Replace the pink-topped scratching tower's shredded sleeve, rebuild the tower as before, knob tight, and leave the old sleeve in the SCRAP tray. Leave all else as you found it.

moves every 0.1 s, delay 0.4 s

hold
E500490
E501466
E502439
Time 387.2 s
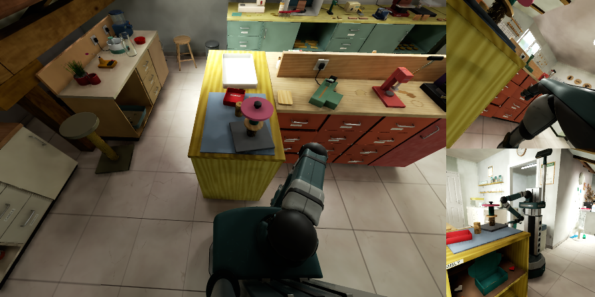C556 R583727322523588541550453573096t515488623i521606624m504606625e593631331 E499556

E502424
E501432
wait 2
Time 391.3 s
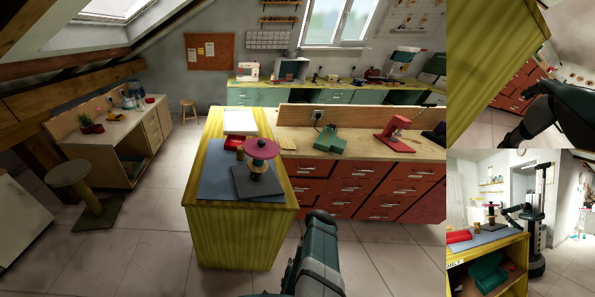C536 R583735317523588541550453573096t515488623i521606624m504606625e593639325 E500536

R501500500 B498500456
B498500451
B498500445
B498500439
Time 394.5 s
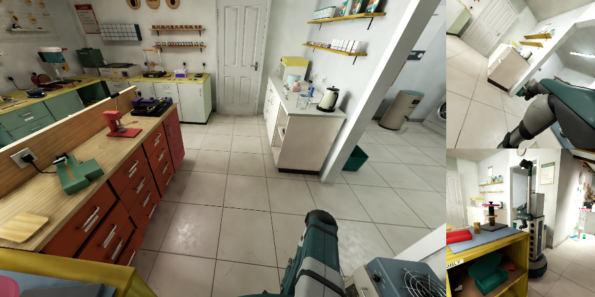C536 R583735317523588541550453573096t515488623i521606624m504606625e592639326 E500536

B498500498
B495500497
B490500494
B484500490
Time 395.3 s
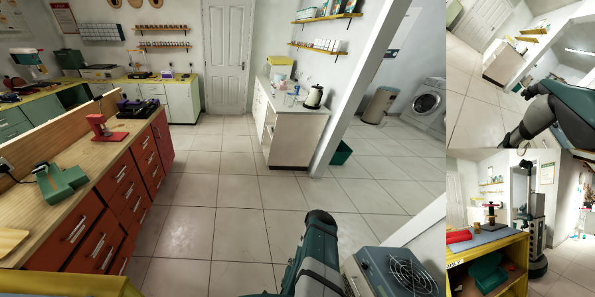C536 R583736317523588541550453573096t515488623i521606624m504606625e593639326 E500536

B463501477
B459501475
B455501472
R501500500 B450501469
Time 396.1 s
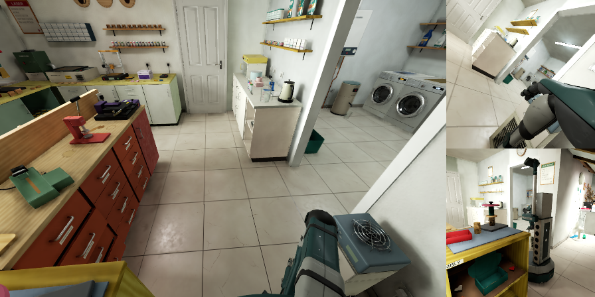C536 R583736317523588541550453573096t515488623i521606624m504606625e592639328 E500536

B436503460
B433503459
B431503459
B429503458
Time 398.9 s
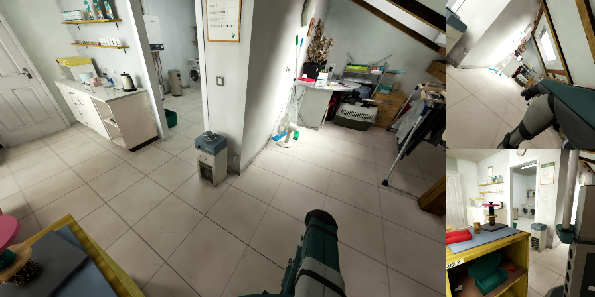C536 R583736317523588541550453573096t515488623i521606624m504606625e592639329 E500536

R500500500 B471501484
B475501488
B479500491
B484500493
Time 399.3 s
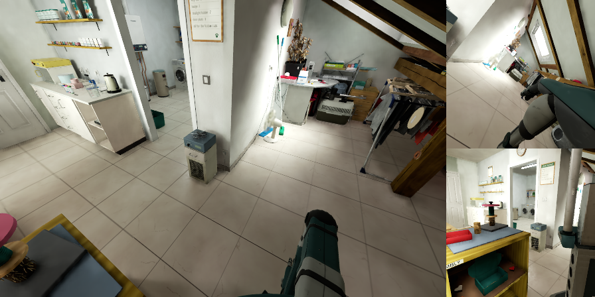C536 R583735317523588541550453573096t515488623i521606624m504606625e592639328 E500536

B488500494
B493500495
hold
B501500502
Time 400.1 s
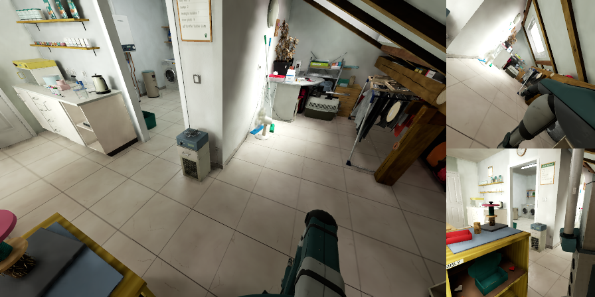C536 R583735317523588541550453573096t515488623i521606624m504606625e593639325 E500536

R499500500 B509501542
B511501548
B512501553
B514501559
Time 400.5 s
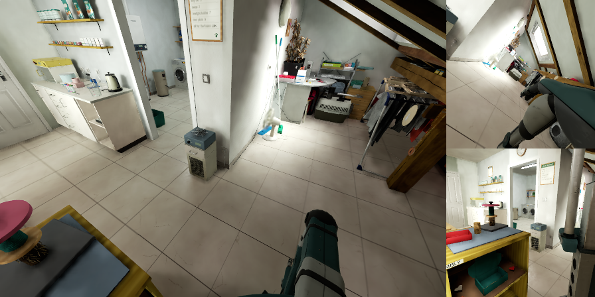C536 R583736317523588541550453573096t515488623i521606624m504606625e594639324 E500536

B515501565
B516501570
B516501573
B517502578
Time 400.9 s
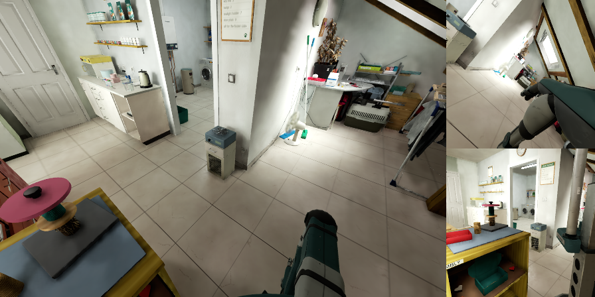C536 R583736317523588541550453573096t515488623i521606624m504606625e595639324 E500536

B518502581
B518502581
B518502581
B518502582
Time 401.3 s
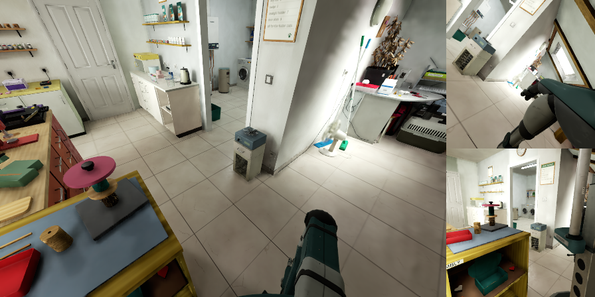C536 R583736317523588541550453573096t515488623i521606624m504606625e595639323 E500536

B518502581
B518502581
B517502578
B516502576
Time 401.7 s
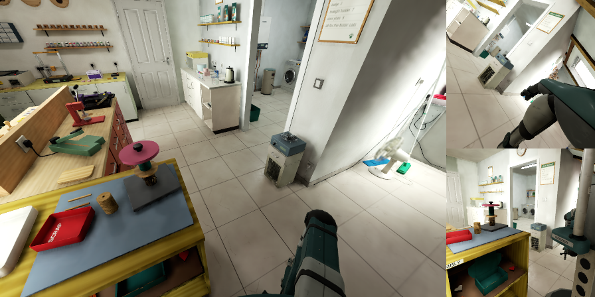C536 R583736317523588541550453573096t515488623i521606624m504606625e596639323 E500536

B516502573
B515502568
B514502563
B512502558
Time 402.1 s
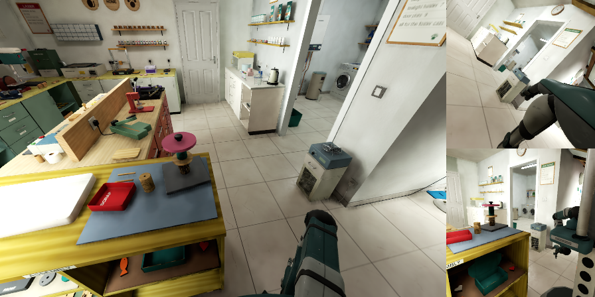C536 R583736317523588541550453573096t515488623i521606624m504606625e596639323 E500536

B511502553
B510502547
B509502540
B507501532
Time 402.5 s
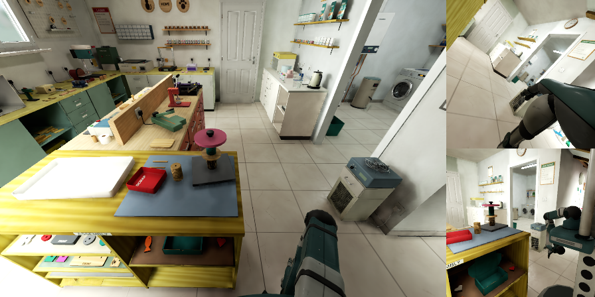C536 R583736317523588541550453573096t515488623i521606624m504606625e595639324 E500536

B505501525
B503501518
R501500500 B501501511
hold
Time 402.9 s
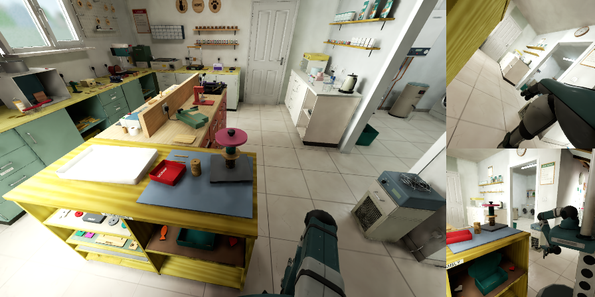C536 R583736317523588541550453573096t515488623i521606624m504606625e594639324 E500536

hold
hold
hold
hold
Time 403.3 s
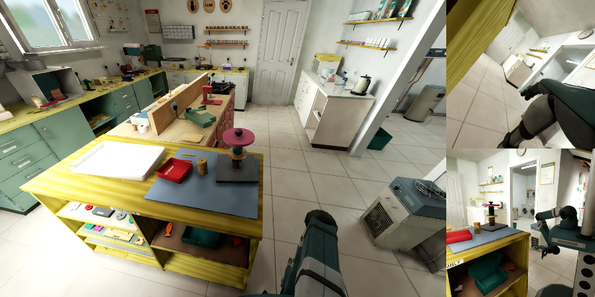C536 R583736317523588541550453573096t515488623i521606624m504606625e593639325 E500536

hold
R502495505500500501500t500505501i500495501m500494500 B500500500
R504489511499500502500t500512501i500488501m500488500
R508480521498500505500t500510501i500486501m500488500
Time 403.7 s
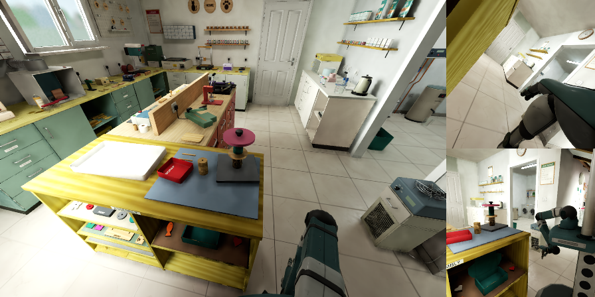C536 R583736317523588541550453573096t515488623i521606624m504606625e593639325 E500536

R511471530497500507500t500513500i500488500m500488500
R513466535497500508500t500512500i500490500m500488500
R513463537497501508500t500511501i500495500m500497500
R511460538497500508500t500504500i500497500m500496500
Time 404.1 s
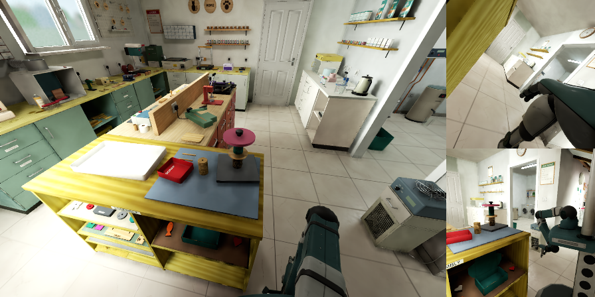C536 R584732320521589540551455573087t515496624i521597626m504598625e593635326 E500536

R508459537497500508500t500510500i500494500m500497500
R505458536497500507500t501524497i500484499m500490499
R502457534497499507500t500505500i500496500m500497500
R498456532498499506500t500493500i500504500
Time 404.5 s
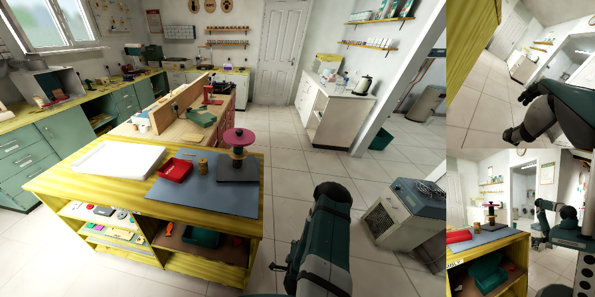C536 R589718336511593536556464575063t515509625i521586626m504588625e591604328 E500536

R495454530498498505500m500503500
R492454529499498505500m500502500
R489454527499498505500t500496500
R486454526499497504500
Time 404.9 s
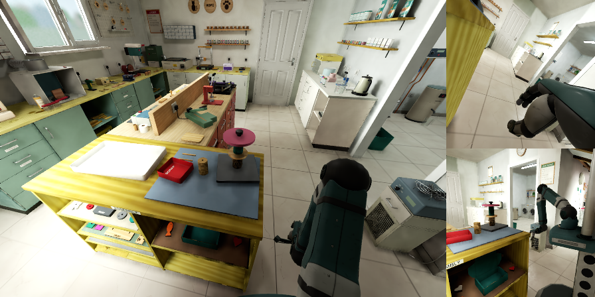C536 R590697352499595532559475576047t515519624i521579626m504582625e578567315 E500536

R484453525500496503500
R483454524500496503500
R482454524500497503500
R481454523500497503500
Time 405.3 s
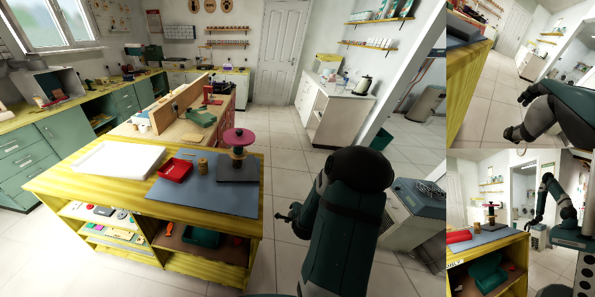C536 R587680363493595530559480578059t515510625i521584626m504584625e569553304 E500536

R480454523500497503500
R480455523500497503500
R480455524500497503500
R480454524500497503500
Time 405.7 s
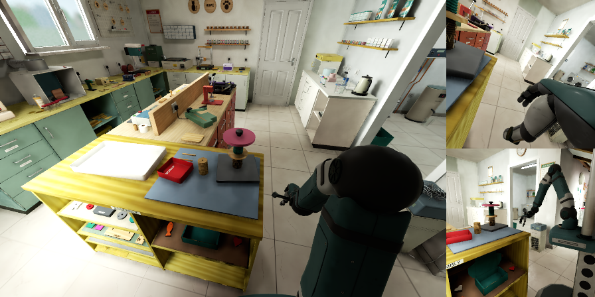C536 R579660373487595529555482581059t515509625i521584626m504584625e560542289 E500536

R480454524500497503500
R480454524500497503500
R480456523500497503500
R479455524500497503500
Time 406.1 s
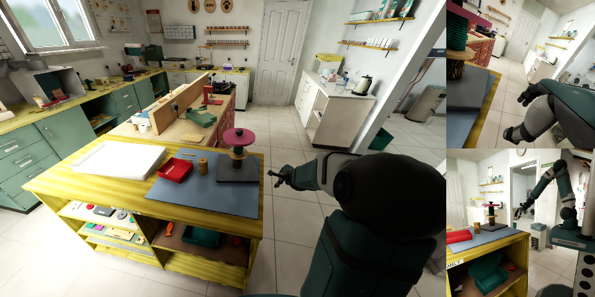C536 R571640383482594528552485584059t515509625i521584626m504584625e554538278 E500536

R479456524499497503500
R477458525499497503500
R474460527499497503500
R470463529499497503500
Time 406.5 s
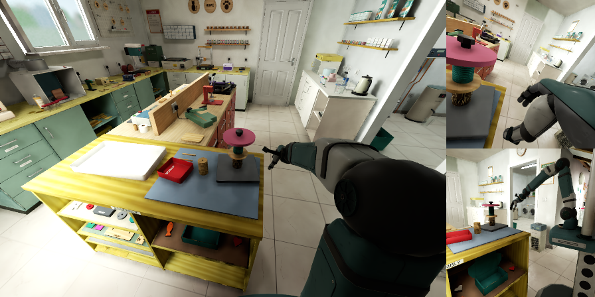C536 R563620393477593527549487586059t515509625i521584626m504584625e552537274 E500536

R467468530499496503500
R463475532498495503500
R460482533497495502500
R459489532497495502500
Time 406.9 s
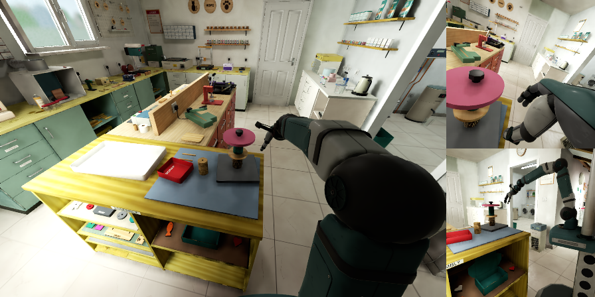C536 R550600406471593523545492589059t515509625i521584626m504584625e550538280 E500536

R461493529497496502500
R470496521498497502500
R481499513499498501500
R491499505
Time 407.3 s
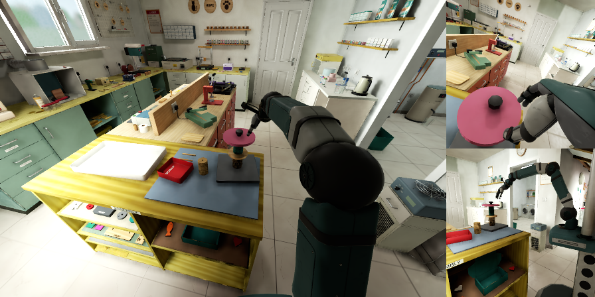C536 R536592417467593518540497592059t515509625i521584626m504584625e548542290 E500536

R497500501
hold
hold
hold
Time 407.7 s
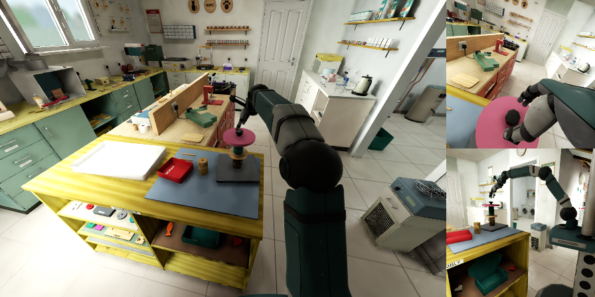C536 R525591425465593513536500593059t515509625i521584626m504584625e545548301 E500536

R500504500t500505500i500495500m500495500
R500510500
R500518500m500495500
R500522500t500504500i500495500m500495500
R500519500t500504500i500495500m500495500
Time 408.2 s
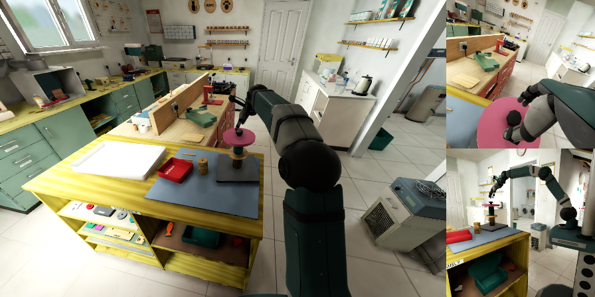C536 R525591425465593513536500593059t515509625i521584626m504584625e544549302 E500536

R500514500i500495500m500495500
Rt500504500i500494500
R498513500t500504500i500494500
Rt500505500i500494500
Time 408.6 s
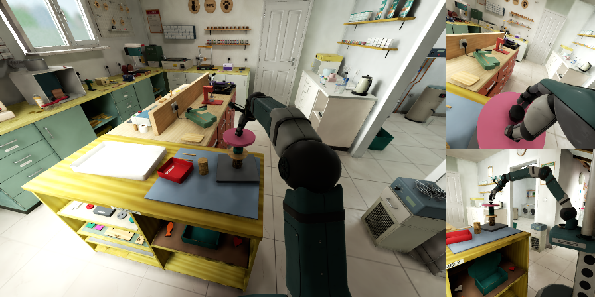C536 R525598425465593514536499593048t515515625i521578626m504578625e544549302 E500536

Rt500505500i500494500m499498502
Rt500505500i500494500
Rt500505500i500494500m499503503
Rt500505500i500494500
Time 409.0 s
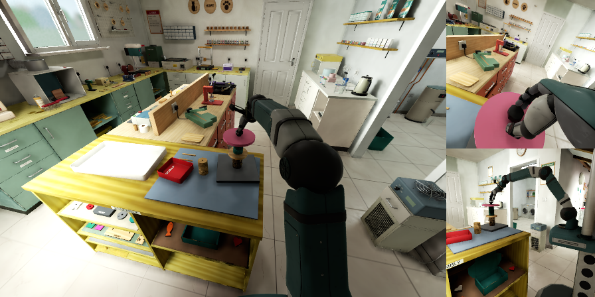C536 R526598426465592516536497593037t515520625i521570626m505574623e545548302 E500536

Rt500505500i500494500
Rt499506500i500494500
Rt499505500i500494500
Rt500505500i500494500
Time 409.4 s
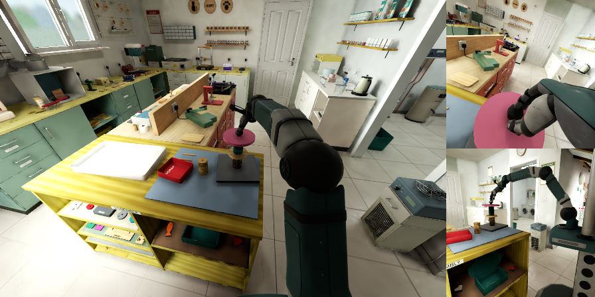C536 R526598426465592516536497593029t516525625i521563626m505574623e545548302 E500536

R495511500496498498500t500505499i500493499m499503502
R495511501495494495500t500506499
R494511502494489491500t500505500
R493510502494485487500i500499500m499504503
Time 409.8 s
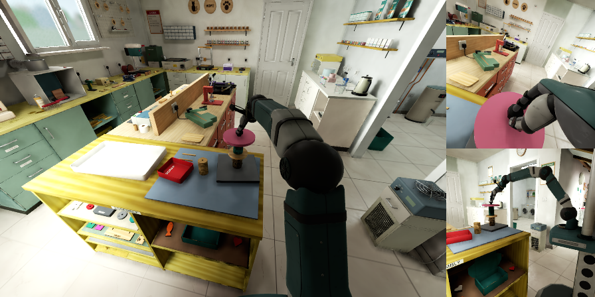C536 R526598426465592516536497593019t515531625i521557626m506574623e545548302 E500536

R492510501495482486500t500503500
R491509501496481486500t500504500m499505503
R491509501496480485500t500505500
R491510501498480485500
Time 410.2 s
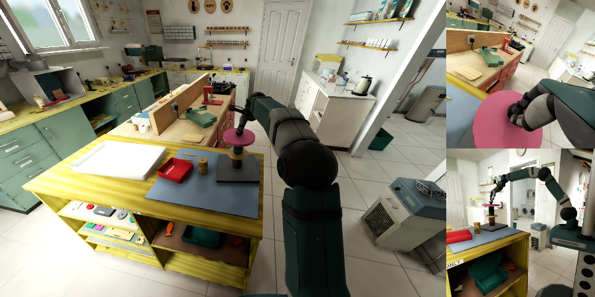C536 R526599426474596509524498597010t515537624i521551625m505573622e544550304 E500536

R491510499499480486500t500504498i500497499m500500501
R492510498500480486500t502516493i499490496m500494499
R493511499501480486500t504530485i498480491m500487498
R494511498502480486500t506539477i497474485m500485496
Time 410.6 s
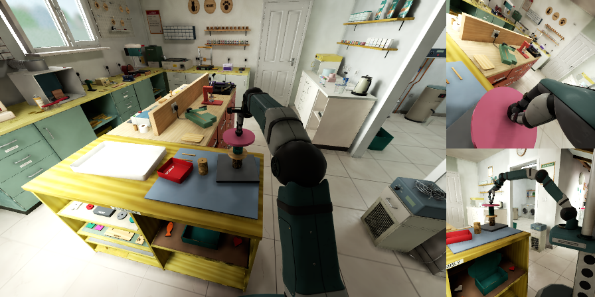C536 R525599426494600502496498600008t515539625i521550625m504575624e543553308 E500536

R496511497504480486500t507536478m500490497
R498510498505481486500t509527483i498480487m501494498
R498505497505485488500t509521487i498486491m501496500
R497505498504489491500
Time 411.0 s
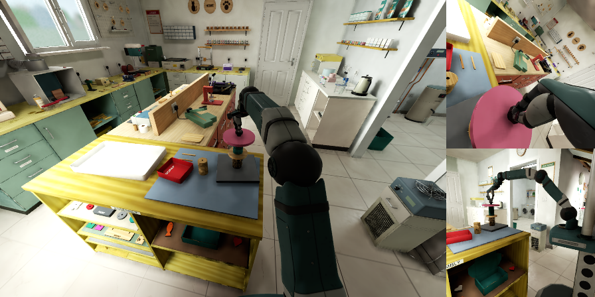C536 R524599426514599506468498595000t512545622i521548625m504568624e541554309 E500536

R497504499502493495500t509519488i499488493
R498504500t507513493i500492494m500499500
Rt505507498i501496496m500501501
Rt504500502i502500498m500504502
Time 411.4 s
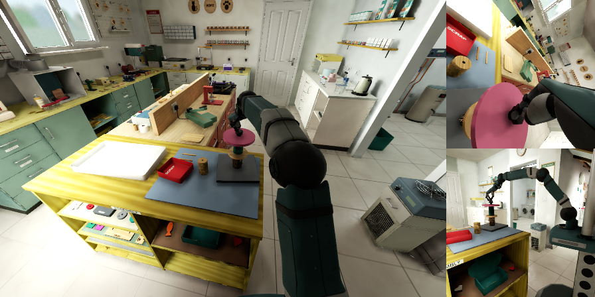C536 R524600425528594520445499584000t511558617i520538620m504564622e541551306 E500536

Rt506504500i502498498m500503502
Rt507498502i502503502m501504502
R499503501t504478506i502518506m501508502
R499502500t502464507i501534506m500512502
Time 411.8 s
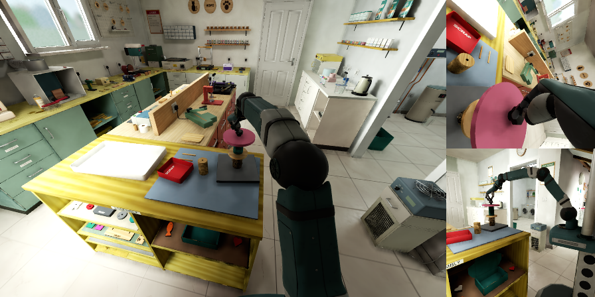C536 R524601425530593522442499582000t508556618i519540619m503564622e541551305 E500536

R499501500t502457506i500532504m500512502
R501497501t506459503i499533503m500508501
R501490502t504480499i498517500m500503500
R500485499t502495499i499506500
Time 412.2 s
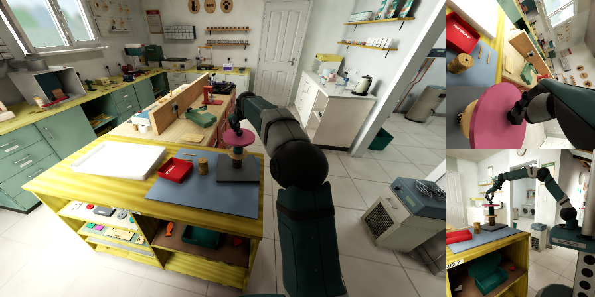C536 R524600425530593522442499582000t511553620i522545621m504569624e541551304 E500536

R500487499t500503500i499499500m500499500
R500493501
R500498500i500498500
hold
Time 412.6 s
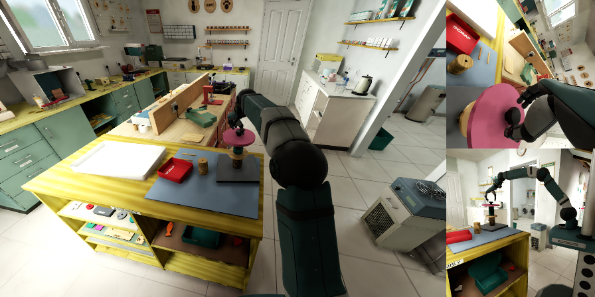C536 R524597425531593522442500582053t516512624i521580625m504579625e541551304 E500536

hold
R503501502500500500500t500503500i500497500m500497500
R506502505500501500500t500505500i500495500m500495500
R511504508499502500500m500495500
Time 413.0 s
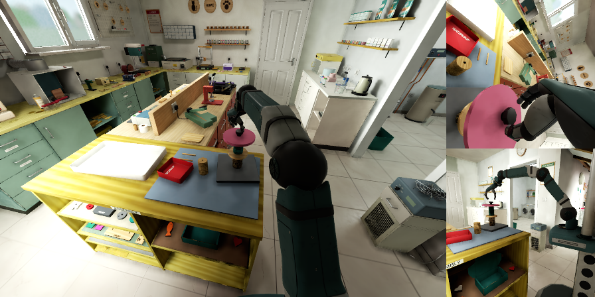C536 R523595425531593521442500582048t515515624i521578625m504578625e541551305 E500536

R514505510499502499500t500504500i500496500m500495500
R512505509t500504500i500496500m500495500
R508503506t500504500i500496500m500495500
R504501503500501500500t500504500i500496500m500495500
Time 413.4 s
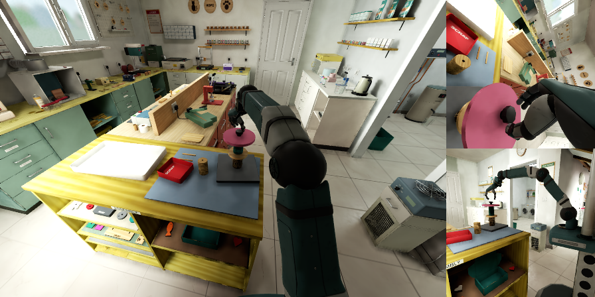C536 R525595426531593521443500582042t515518625i521575625m504575625e541551306 E500536

Rt500505500i500496500m500495500
R501500500t500505500i500496500m500495500
Rt499505500i500496500m500495500
Rt499505500i500496500m500495500
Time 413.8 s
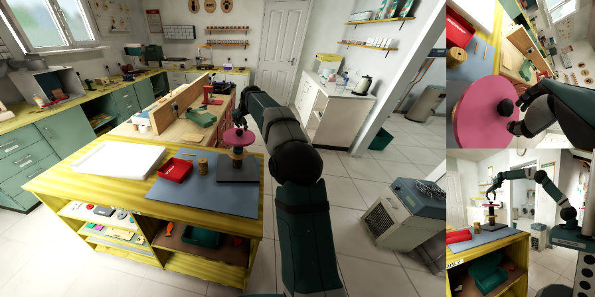C536 R529597429532593520444502583032t516522625i521570625m504569625e542554309 E500536

Rt500505500i500496500m500495500
Rt500505500i500496500m500495500
Rt500505500i500496500m500495500
Rt500505500i500496500m500495500
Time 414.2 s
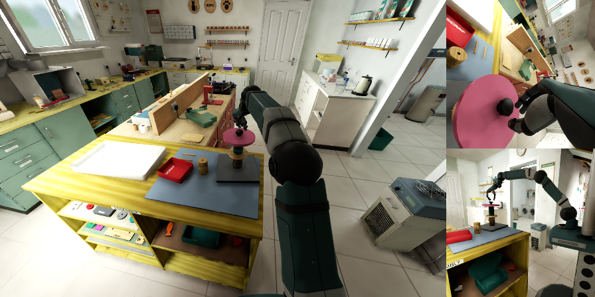C536 R530597429532593519445502583021t515528625i521566625m504563625e542554309 E500536

Rt500505500i500496500m500495500
Rt500505500i500496500m500495500
Rt500505500i500495500m500496500
Rt500505500i500495500
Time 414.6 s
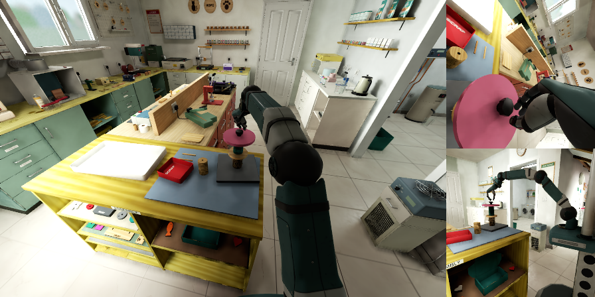C536 R530597429532593519445502583010t515534625i521561625m504557625e542554309 E500536

Rt500505500i500495500
Rt500502500i500496500
Rt500506498i500497499m500498499
R500501500t501513495i499493497m500495498
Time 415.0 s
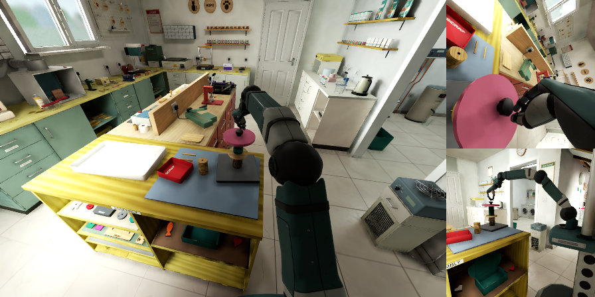C536 R530597429532593519445502583000t515539625i521556625m504552626e542554309 E500536

R500506499t501514495i499493497
R500510500t500504499i500498499m500499500
R498507506
R494506511499499500500t501503499
